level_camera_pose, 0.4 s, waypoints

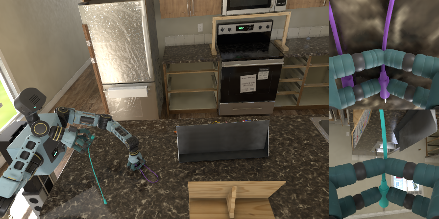R -371 661 795, 80 58 18, -23 0 97, 0, tips 19 -4 108, 19 6 108, -19 9 107, -19 -10 107. L -278 1157 1104, 2 100 -2, -76 0 -64, 0, tips 19 4 107, 19 -6 107, -19 -10 105, -19 10 105. Base. Camera 1146, -5 54 84, 100 8 0
R407665449580558518477500597000t500500500i500500500m500500500r500500500 L430789526502600498424500436000t500500500i500500500m500500500r500500500 B500500500

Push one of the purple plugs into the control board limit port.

R407665449579558518477500597000t500512489i500481481m500482484r500518484 L430789526502600497423500436000t500488489i500517484m500516487r500484487
